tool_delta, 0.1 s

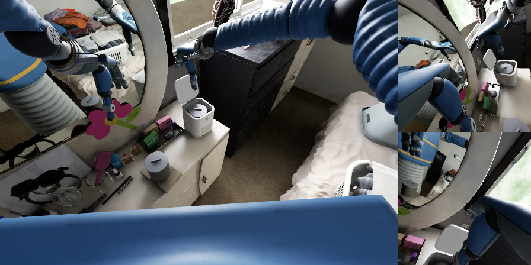R -70 508 820, -10 98 18, -49 -21 84, 154, tips 26 -17 196, 37 165 199, 7 168 200, -22 168 193. L -320 418 510, 0 100 0, 6 0 -100, 154, tips 26 17 196, 37 -167 198, 7 -168 200, -22 -169 194. Camera 1696, 0 78 63, 100 0 0

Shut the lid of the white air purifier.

R500494517t500500500i500502500m500500500r500501500 L500500500
